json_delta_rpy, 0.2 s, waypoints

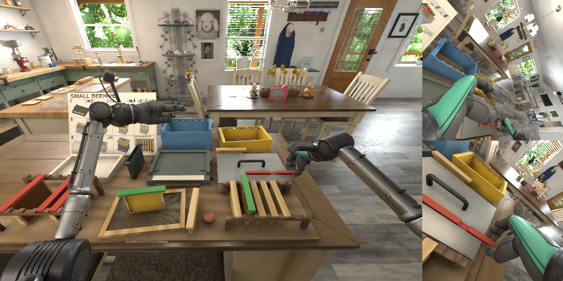R 591 -318 976, 0 0 -100, 100 2 0, 15, tips 15 32 124, 24 63 125, 6 61 125, -10 40 66, -22 39 60. L 623 98 1224, 1 -100 0, -95 -1 31, 29, tips 15 -25 124, 24 -69 125, 6 -69 125, -10 -40 66, -21 -39 60. Base. Head 0 30. Camera 108 0 1421, 85 0 -53, 0 -100 0

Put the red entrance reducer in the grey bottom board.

{"right": {"grip": 0.10, "thumb": {"thumb_x": 0.0, "thumb_y": 2.3, "thumb_z": 0.0}, "index": {"index_x": 0.0, "index_y": -2.3, "index_z": 0.0}, "middle": {"middle_x": 1.0, "middle_y": -4.0, "middle_z": 0.0}, "little": {"little_x": 0.2, "little_y": 0.0, "little_z": 0.1}}, "left": {"thumb": {"thumb_x": 0.1, "thumb_y": 0.1, "thumb_z": 0.0}, "index": {"index_x": 0.0, "index_y": -0.1, "index_z": 0.0}, "middle": {"middle_x": 0.0, "middle_y": 0.2, "middle_z": 0.2}, "ring": {"ring_x": -0.1, "ring_y": -0.4, "ring_z": 0.0}, "little": {"little_x": 0.7, "little_y": 0.0, "little_z": 0.1}}, "base": {"forward": 0.0, "left": 0.1, "turn_left": 0.0}}
